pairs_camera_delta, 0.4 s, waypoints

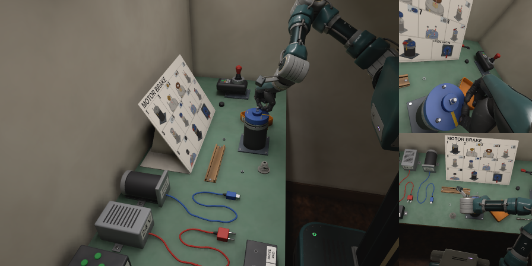R 233 -84 1009, 4 81 58, -40 -52 76, 0, tips 17 36 106, 18 57 108, 6 43 68, -10 40 61, -21 40 54. Base. Camera 682, -4 -80 -59

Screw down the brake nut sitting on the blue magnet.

position x=+0 y=+0 z=+1 rotation rx=+1.8 ry=+19.0 rz=+14.4 thumb thumb_x=+0 thumb_y=-1 thumb_z=+0 index index_x=+0 index_y=+1 index_z=+0 middle middle_x=+0 middle_y=+0 middle_z=+0 ring ring_x=+0 ring_y=+0 ring_z=+0 little little_x=+0 little_y=+0 little_z=+0 | base forward=+0 left=+0 turn_left=+0.0
